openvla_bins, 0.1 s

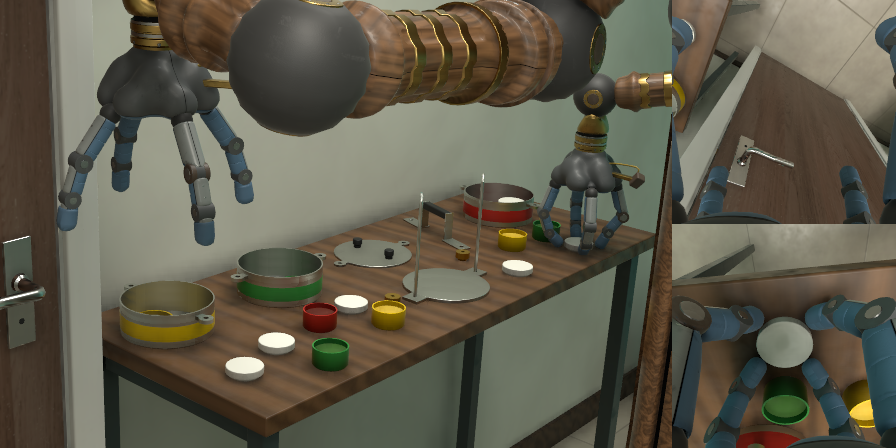R 471 29 2161, -3 95 32, -100 -4 2, 60, tips 0 -39 179, 40 0 179, 0 41 179, -40 0 179. L -202 -24 1281, -4 95 31, 56 28 -78, 195, tips 0 110 179, 110 0 179, 0 -110 179, -110 0 179. Camera 711, 4 -95 -32

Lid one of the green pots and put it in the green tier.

128 128 128 128 128 128 45 128 129 128 126 128 128 128 126 128 130 128 128 128 128 128 128 128 128 255 128 128 128 128 128 128 128 128 128 128 128 128
